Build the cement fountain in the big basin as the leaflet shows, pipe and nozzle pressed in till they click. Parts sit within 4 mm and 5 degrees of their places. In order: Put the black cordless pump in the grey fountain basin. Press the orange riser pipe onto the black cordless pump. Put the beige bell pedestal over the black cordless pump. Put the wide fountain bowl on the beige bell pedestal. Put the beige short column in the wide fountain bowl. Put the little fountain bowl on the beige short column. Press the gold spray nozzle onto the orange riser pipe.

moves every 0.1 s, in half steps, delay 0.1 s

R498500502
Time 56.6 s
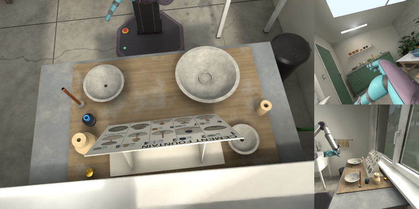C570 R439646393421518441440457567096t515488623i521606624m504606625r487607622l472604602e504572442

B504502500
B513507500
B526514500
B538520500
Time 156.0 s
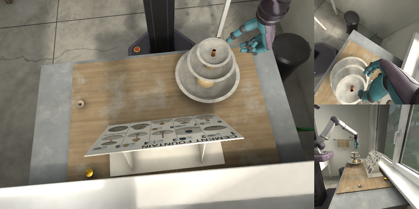C570 R550648349441581505580559489040t515518624i523572625m507573625r490540565l479539559e500556405

R460484468484540486500t499500500r500500501l500500501
R456486467484540486500
R448490466486540486500t500501500
R437494463486540488500
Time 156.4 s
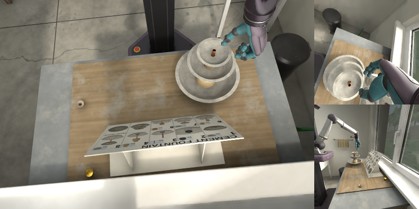C570 R544646343450586511578550463040t515519624i523574625m507574625r490540566l479539560e495553409

R423500462486542490500
R412506459488542490500
R405510461489542492500
R401514461489542492500
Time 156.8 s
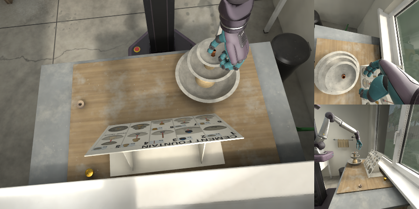C570 R531646335460590516569541440040t515519624i523574625m507574625r490540566l479539560e491551412

R397518464487542494500
R393520464487544494500
R391522465487544494500
R391524467487542494500
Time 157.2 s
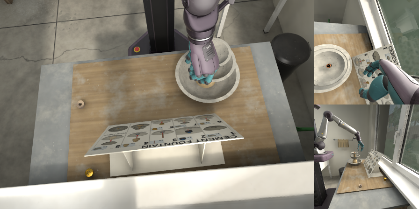C570 R513650328469593519551533420040t515519624i523574625m507574625r490540566l479539560e487550413

R394524468487542494500
R398524472487542492500
R401522473487542492500
R403522475485542492500
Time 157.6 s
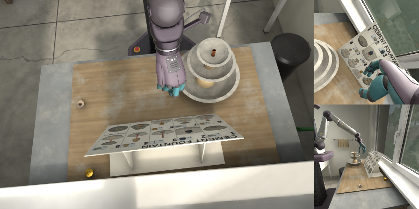C570 R494655322478596518529524407040t515519624i523574625m507574625r490540566l479539560e484551412

R407522474485540492500
R409522476482540491500
R411520478482540491500
R414520479482540489500
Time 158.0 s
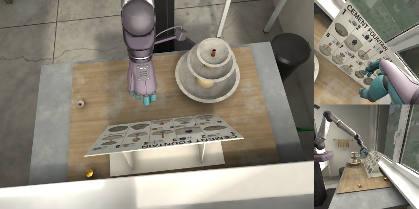C570 R478659317488598513505514401040t515519624i523574625m507574625r490540566l479539560e482553409

R416520479484540488500
R418520479482540487500
R420520478482540487500
R424520480480538487500
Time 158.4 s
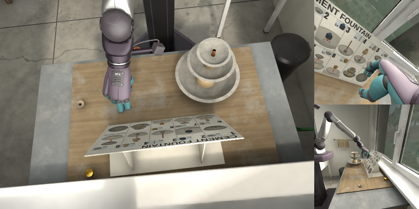C570 R463663312498600505480504402040t515519624i523574625m507574625r490540566l479539560e478556405

R424520480480538487500
R426520481479536485500
R428522481479536485500
R430522479479536483500
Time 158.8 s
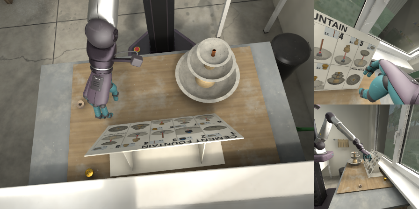C570 R450667308507599492458496409040t515519624i523574625m507574625r490540566l479539560e474559401

R432524479477536483500
R433526476477534481500
R435530476476532479500
R437532474476532477500
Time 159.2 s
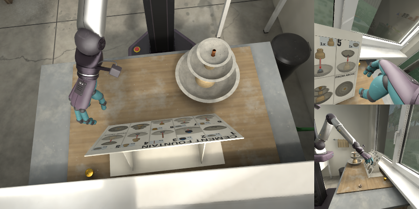C570 R438671302515596476438490422040t515519624i523574625m507574625r490540566l479539560e466565397

R441536473474530478500
R445538470474528476500
R447544470474526474500
R450548465473524472500
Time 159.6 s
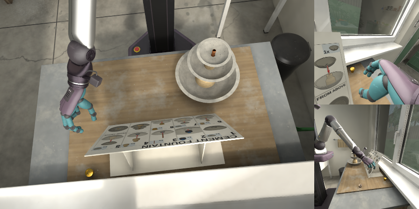C570 R427678296522588458423490437040t515519624i523574625m507574625r490540566l479539560e452574395

R455554461473520470500
R462560455475518468500
R469568448475514468500
R479570443477512469500
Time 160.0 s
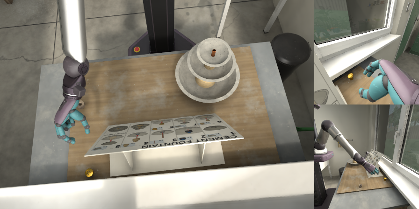C570 R420688288532575442415496448040t515519624i523574625m507574625r490540566l479539560e434592394

R490566439480508477500
R503556441488506486500
R510540452493502493500
R515524465
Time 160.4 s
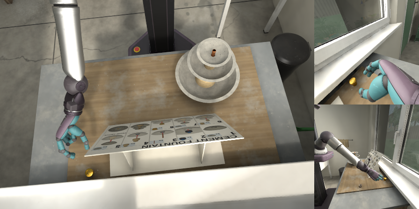C570 R418699276538564433412503453040t515519624i523574625m507574625r490540566l479539560e428611391

R510510484
hold
hold
hold
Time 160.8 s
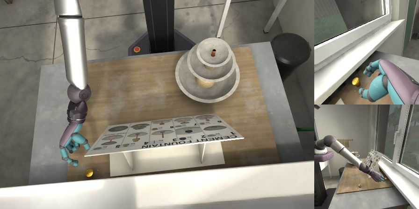C570 R419702273539563433412503452040t515519624i523574625m507574625r490540566l479539560e429613390

hold
R502498502
R504498501
hold
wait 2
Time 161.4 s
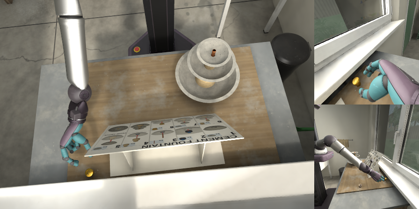C570 R420702273539563433412503452040t515519624i523574625m507574625r490540566l479539560e429613389

R503502495
R508508487
R514518471500502500500
R518526459
R519526456
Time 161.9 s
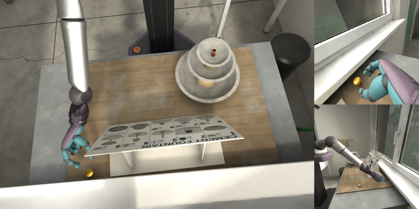C570 R421704269539563433412503453040t515519624i523574625m507574625r490540566l479539560e433617385

R516524463t500505500i500495500m500495500
R514516471
R509510480t500505500i500495500m500495500
R507506491t500505500i500495500m500495500
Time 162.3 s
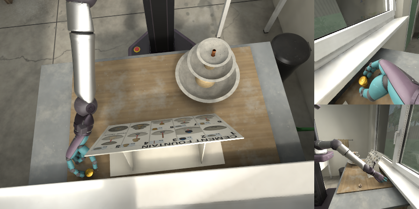C570 R424708262538563432412503453032t515523625i523570625m507570625r490540566l479539560e438623381

Rt500504500i500495500m500495500
Rt500505500i500495500m500495500
R500498502t500501500i500499500m500494500
Rt500504499i500498499m500498499l500500499
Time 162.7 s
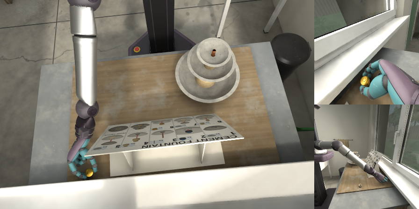C570 R424709261538563432412503453025t515526625i524566626m507566626r490540566l479539560e439624380

Rt501510497i500495498m500497498r500500498l500500498
Rt501516496i499493498m499495497r500500497l501500497
hold
Ri499493498m500494497r500500497l501501497
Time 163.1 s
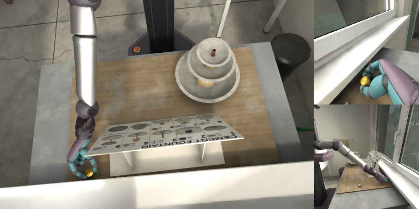C570 R424709261538563432412503453022t515528624i524565625m506565625r490540564l479539558e439624380

Ri499492498r500500497
Rm500494498l500500498
Rr500500497l500500498
R498498502
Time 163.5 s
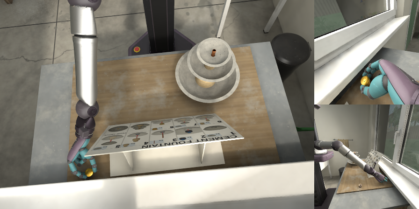C570 R424709261538563432412503453022t515528624i524565625m506565625r490540561l479540555e439624380

Rr500500497l500501498
hold
Rr500501498l500501498
hold
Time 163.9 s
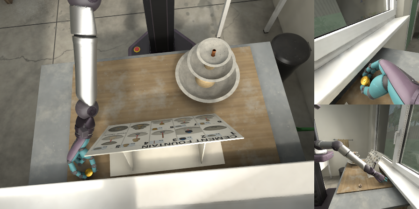C570 R424709261538563432412503453022t515528624i524565625m506565625r491541557l479541552e439624380

hold
R498490511r499501499l500501499
R493482521
R486468541
R481460558t502514496r500501499
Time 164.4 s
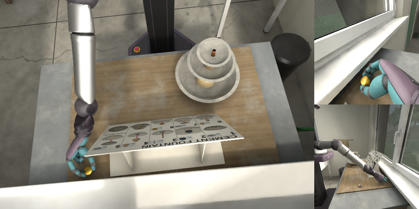C570 R423707264538563432412503453022t515528624i524565625m506565625r490542557l478542551e436620383

R478448574
R483440584500500500500
R495430594502502500500
R512424597502504500500e497384555
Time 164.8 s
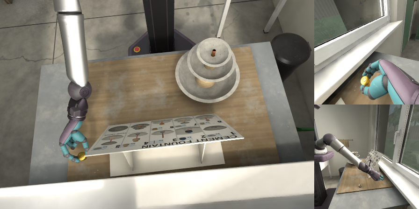C570 R419697279537563432411503454022t515528624i524565625m506565625r490542556l478542551e428606393

R530422598504506501500e518378548
R548424596504506501500e535380543
R563428591502506502500
R578432583502506500500
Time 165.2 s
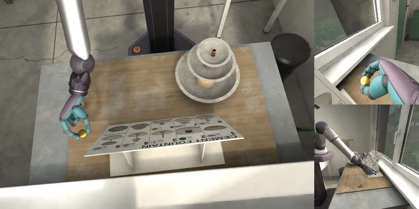C570 R426683296534564432409503458022t515528624i524565625m506565625r490542556l478542551e432584402

R593440574502506500500
R603446564
R612452557500504500500
R618454552500504498500
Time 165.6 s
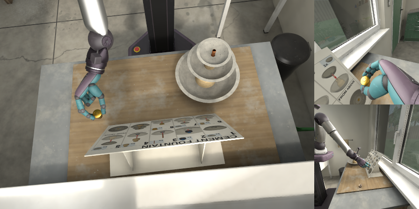C570 R443673308532565431408503461022t515528624i524565625m506565625r490542556l478542551e445569406

R621458547500504498500
R621460545
R622462543498502500500
R622462543498504500500e569464511
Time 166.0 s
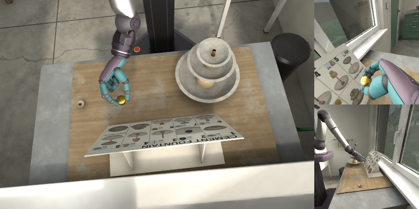C570 R465666317531564430407504463022t515528624i524565625m506565625r490542556l478542551e459559408

R622464543
R620466543498502498500
R619466546498502498500
R619468550
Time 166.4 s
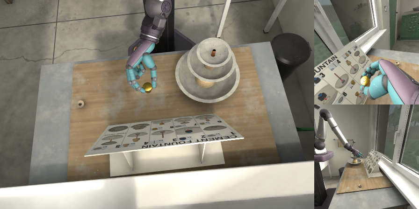C570 R487660324529563428406504465022t515528624i524565625m506565625r490542556l478542551e471554411

R618466552500502500500
R616466554500502500500
R613466559500502498500
R609468563498502498500
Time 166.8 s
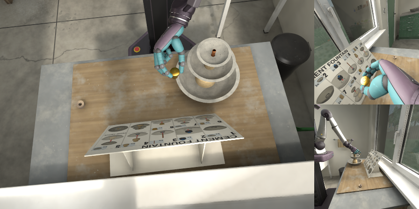C570 R508654334528563428406504467022t515528624i524565625m506565625r490542556l478542551e481550414

R608470568498502498500
R605472572500504500500
R599476571e538502496
R586484567500502498500e535508488
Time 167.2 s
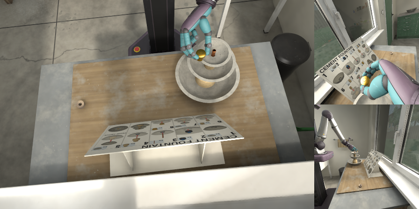C570 R527649347526563427405503469022t515528624i524565625m506565625r490542556l478542551e489549416

R558502547
R533516527t503514496r500501500
R510516511500500500500
R501508504
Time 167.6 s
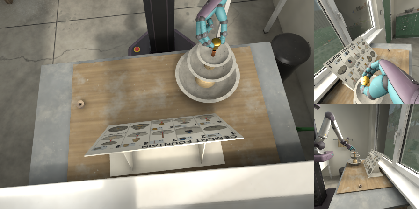C570 R535650353527562427405504469022t515528624i524565625m506565625r490543556l478542551e493552411

hold
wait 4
R496500501
hold
hold
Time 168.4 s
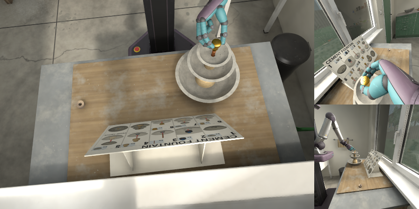C570 R535651353527562427405504469022t515528624i524565625m506565625r490543556l478542551e493552411

hold
R498502502494500503500
R498508502491500506500
R499514504
R499516504
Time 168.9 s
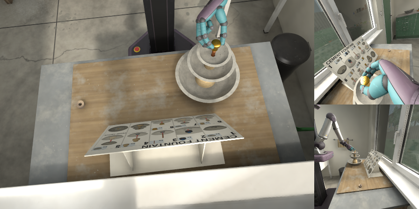C570 R535652353525561425405501469022t515528624i524565625m506565625r490543556l478542551e496554408

R498516502498500500500
R496518503
R498516502
R498514502
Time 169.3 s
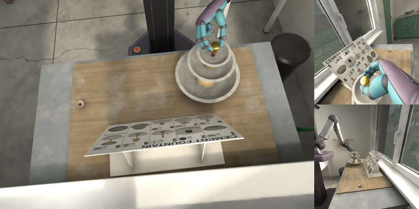C570 R535655353525560424405500469022t516528624i524565625m506564625r490543556l478542551e498556405

R498510502t499514496i498491497
hold
hold
hold
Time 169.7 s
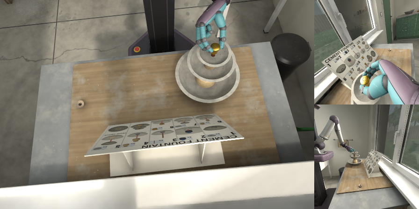C570 R535656353525560424405500469021t517528624i523565625m506564625r490543556l478542551e498557404

Rt499507498i499496499m500498499
Rt501500500i501500500m500499500
Rt500498500i500502500m500502500
Rt500496500i500504500m500504500
Rt499492500i499509500m500510500r500499502l500499501
Rt498492500m500509500r500500504l501498505
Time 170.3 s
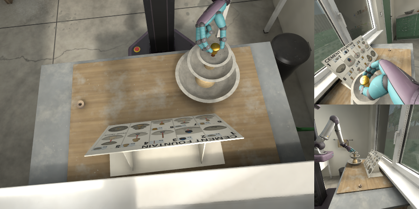C570 R535657353525560424405500469028t517525624i524568625m506567625r490543556l478542551e498557403

Rt498495500i500505500r500499504l500499503
Rr500498506l501498506
R496492501t499498500i500503500m500503500r500498505l500499504
R496482501r500499504
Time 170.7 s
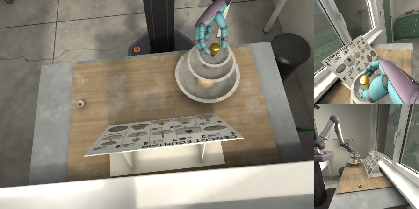C570 R535657353525560424405500469041t515518624i523575625m506575625r490541562l479540556e498557404

R496466503t500506500i500496500m500496500r500500503l500500502
R498448502t500506500i500495500m500496500
R498446502507500503500m500496500
R498460498522502509500t500504500i500495500m500496500
